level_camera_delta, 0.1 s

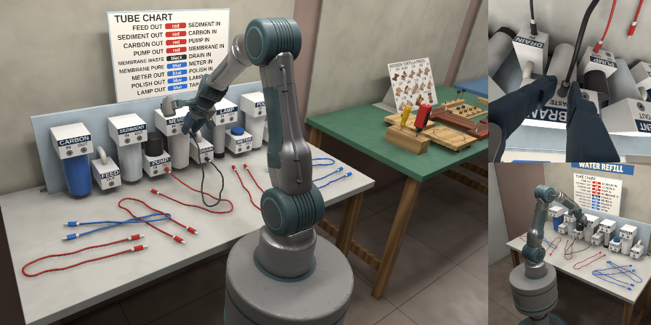R -184 584 1278, -41 80 43, -81 -10 -58, 22. Base. Camera 796, 3 49 87, 100 -6 0

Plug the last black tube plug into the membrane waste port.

R499504500489499489500 B500500500
